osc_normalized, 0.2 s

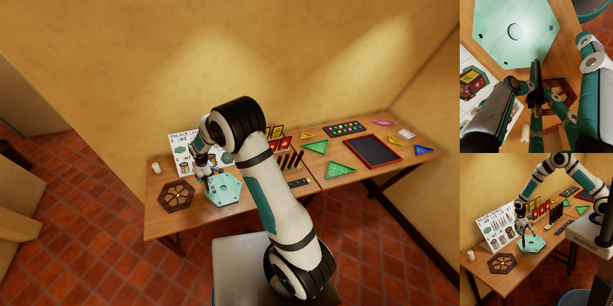R 525 248 1012, 0 0 -100, -19 98 0, 7, tips 0 -12 146, 89 -29 145, 7 9 146, -7 10 146, -89 -29 145. Base. Camera 19 179 1816, 64 -9 -76, -13 -99 0

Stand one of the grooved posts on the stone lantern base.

[0.000, -0.002, -0.030, 0.000, 0.000, 0.000, 1.00, 0.000, 0.000, 0.000, 0.000, 0.000, 0.000, 0.000, 0.000, 0.000, 0.000, 0.000, 0.000, 0.000, 0.000, 0.000, 0.000, 0.000, 0.000]
